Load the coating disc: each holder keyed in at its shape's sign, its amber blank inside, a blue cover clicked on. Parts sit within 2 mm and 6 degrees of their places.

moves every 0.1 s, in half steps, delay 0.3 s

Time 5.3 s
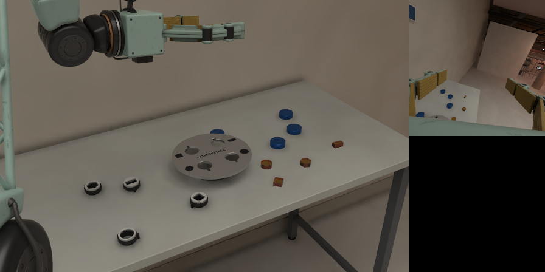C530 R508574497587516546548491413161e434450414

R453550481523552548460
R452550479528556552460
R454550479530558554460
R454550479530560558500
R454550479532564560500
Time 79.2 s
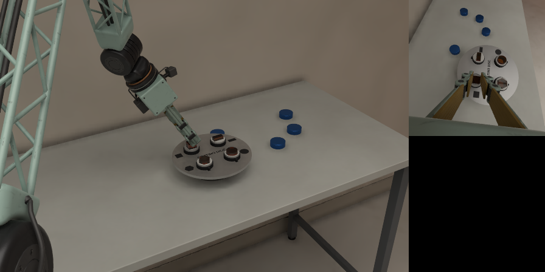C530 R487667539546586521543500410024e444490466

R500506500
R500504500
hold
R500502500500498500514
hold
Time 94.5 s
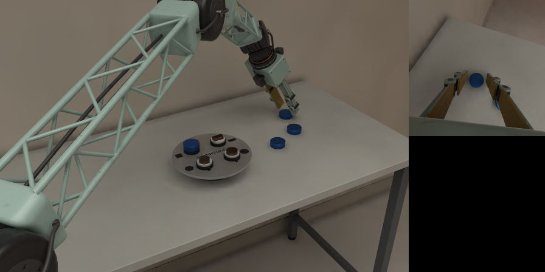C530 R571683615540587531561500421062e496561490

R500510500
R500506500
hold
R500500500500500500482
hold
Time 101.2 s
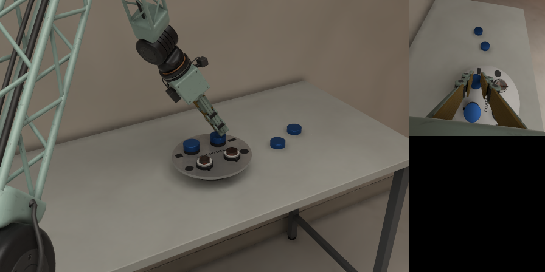C530 R508664550545587522544500410014e458493467

R500520500
R500524500
R500526500
R500528500
hold
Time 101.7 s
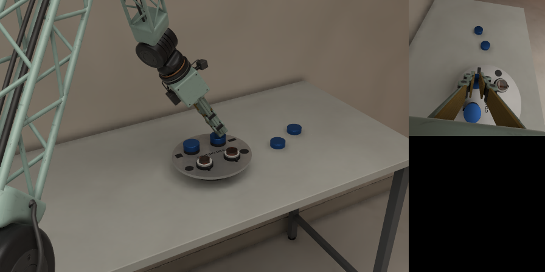C530 R508666550545586522544500410014e458495468

hold
R502514500
R502498502498500502540
R506472504500500502540
R515448507500500500540
R533454512500500500540
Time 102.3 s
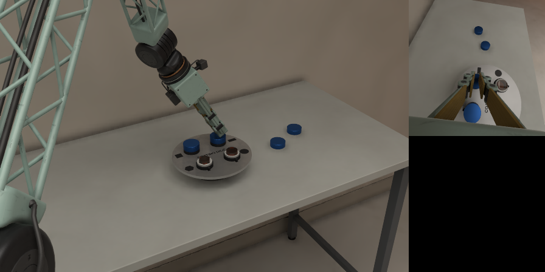C530 R508666550545587522544500410014e458494468

R552486520500500500533
R578522533
R595538537
R611548540
R617550538502500500500
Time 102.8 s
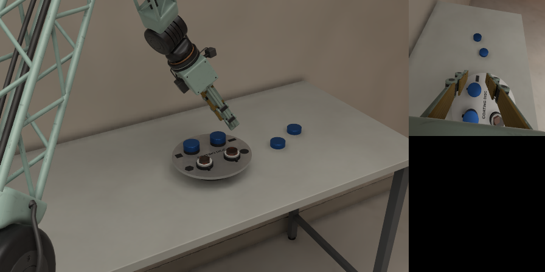C530 R519660554545587521544500410062e463493466

R615546534
R608544530
R592542524
R571538515
R543530509
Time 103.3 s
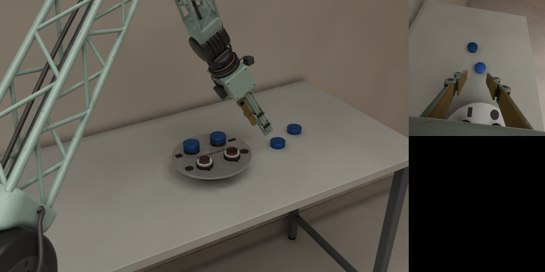C530 R547672563544588520543499410062e482510473

R521522507
R506512502
hold
hold
hold
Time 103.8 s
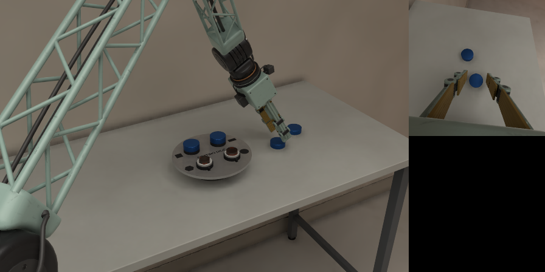C530 R557679566544587521543500410062e489518475

hold
hold
R500506500
R498510500
R500514500
R500512500
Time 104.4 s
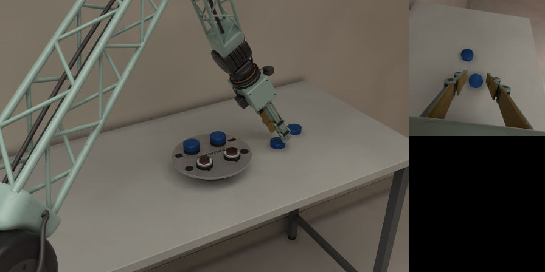C530 R557679565545587522543500410062e489518475

R500512502
R500510502
R500510500
R500512498
R500514500
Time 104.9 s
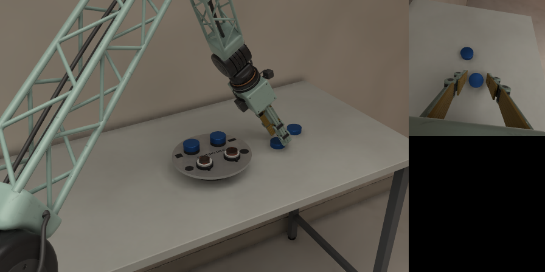C530 R557683566545587522543500410062e489520476

R500512500
R500508500
hold
hold
R500500500500502500482
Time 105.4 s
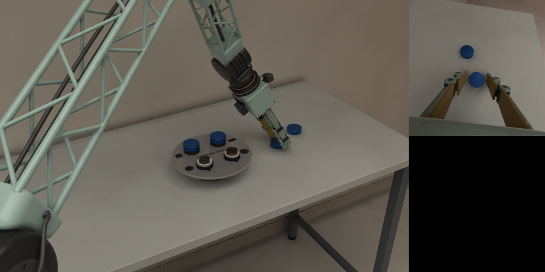C530 R557686566545587522543500410062e490522477

hold
R500500500500500500500
hold
hold
hold
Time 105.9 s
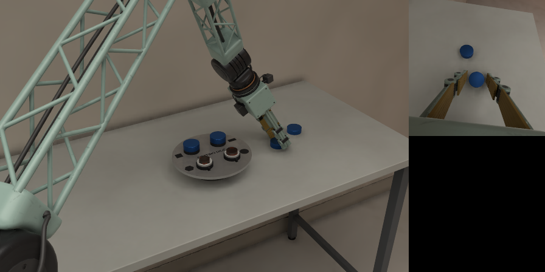C530 R557686566545587521543500410051e489522477

hold
R500500500500500500494
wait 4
R498484500
R494466496
R479438481
R460420467
R432420445
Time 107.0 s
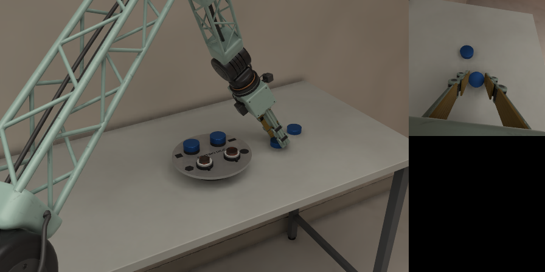C530 R556683565545587522543500410049e489520476

R413434426
R402454415
R401464407
R405476406
R413488410
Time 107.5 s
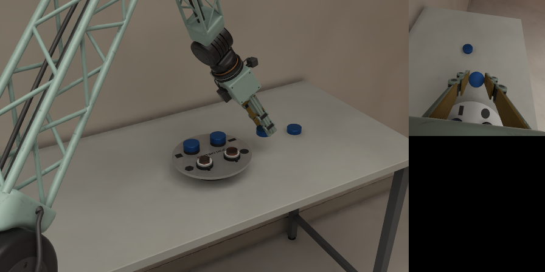C530 R539665551546586524544502410049e477497465

R429504425
R448518442
R472526468
R489526485
R498520496
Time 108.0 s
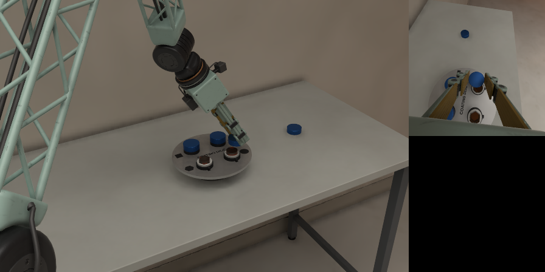C530 R519663531546586523544501410049e465486458

hold
hold
hold
hold
hold
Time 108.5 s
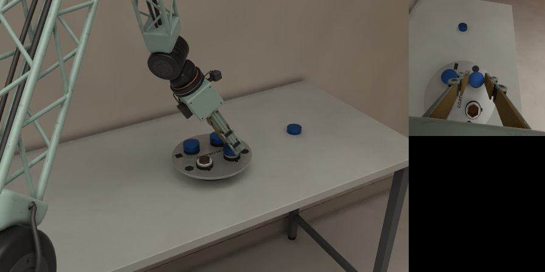C530 R517666529545587522543500410049e465487460

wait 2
R502504498
R502506498
R502508500
R500508500
R500508500
R500506500
R500504500
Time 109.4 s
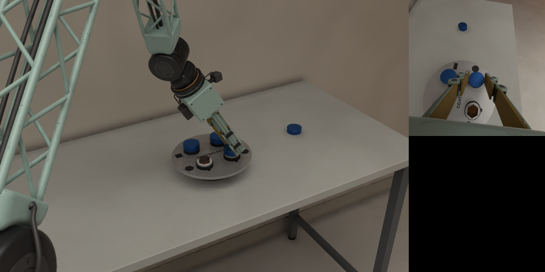C530 R518668529545587522543500410049e466488461

R500502500500500500514
hold
hold
hold
hold
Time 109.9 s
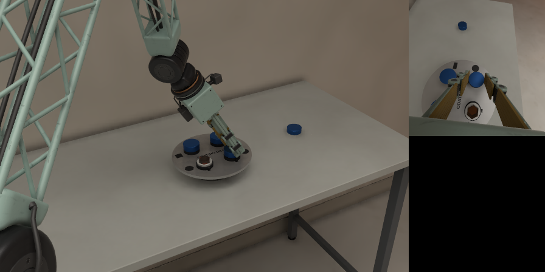C530 R518668529545587522543500410049e466489461

hold
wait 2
R500490500
R498480500
R498476498
R500482500500500500460
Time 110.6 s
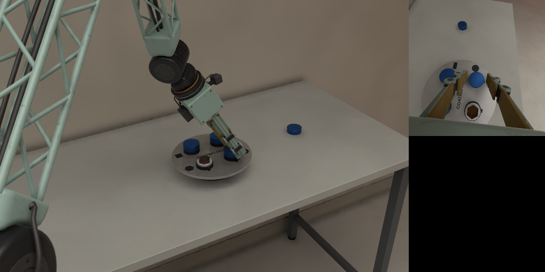C530 R518669529545587521543500410063e466489461

R504490502500500500460
R506496504500500500460
R506500502500500500463
R504502502
R500504500
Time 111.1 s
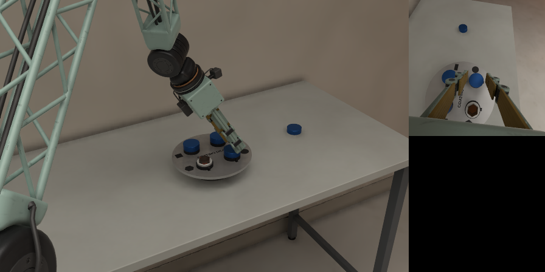C530 R518664529545587522543500410044e465486459

R498510502
R500516500
R500518500
R500520500
R500524500
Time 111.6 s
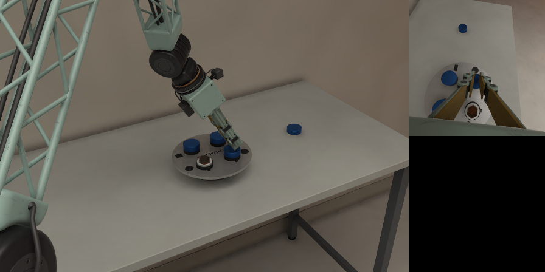C530 R518666530545587522543500410015e466487460

R502526500
R502528500
hold
hold
R502514500
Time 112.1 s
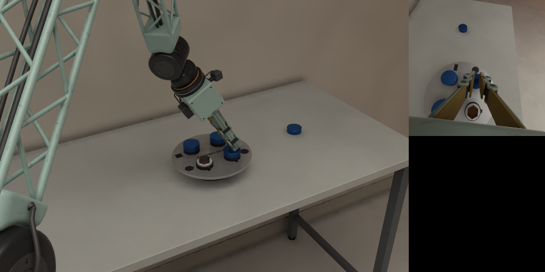C530 R518666529546586522543500410015e466488460

R504500500498500502540
R509474507502500500540
R518448521504500498540
R535446544504500496535
R555466564502502494500
R572496583500502494500
R581512593500502494500
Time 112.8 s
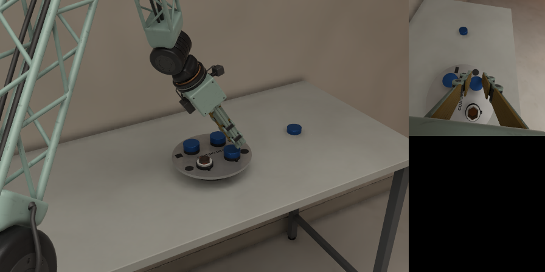C530 R521659532546586523543501410049e466484457

R587522596500500496500
R589530594500500496500
R591532594
R593534592502500498500
R593536590504498500500
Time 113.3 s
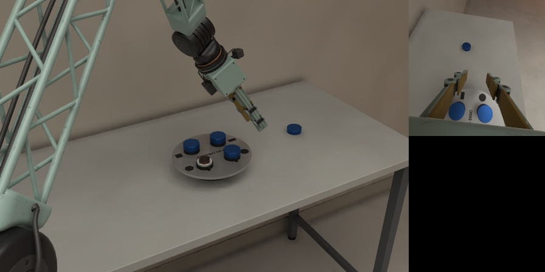C530 R540660554548585520542498409062e476499467

R592536586
R586540578506496500500
R575540567506496500500
R562538552508496499500
R547538539
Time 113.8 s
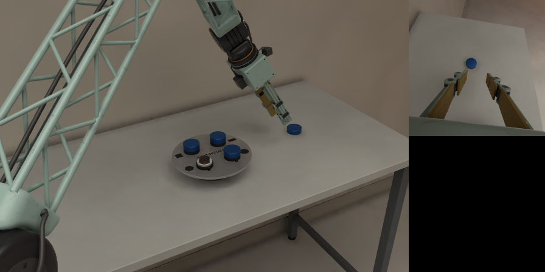C530 R562669576546587518541497409062e489523478

R528532524506498498500
R515524511
R506512502
hold
hold
